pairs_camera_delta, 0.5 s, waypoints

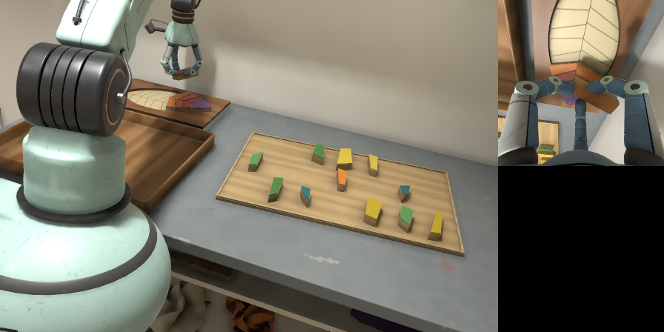R -200 -262 1346, -14 86 49, 59 -32 74, 23, tips 0 -19 132, 18 9 133, -17 9 133. Base. Camera 600, 10 -85 -51

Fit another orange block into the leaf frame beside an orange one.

position x=+1 y=+0 z=-1 rotation rx=-0.3 ry=+0.4 rz=+0.2 grip=-16 thumb thumb_x=+0 thumb_y=+2 thumb_z=-2 index index_x=-7 index_y=-3 index_z=-3 middle middle_x=+6 middle_y=-3 middle_z=-3 | base forward=+1 left=+34 turn_left=-0.1
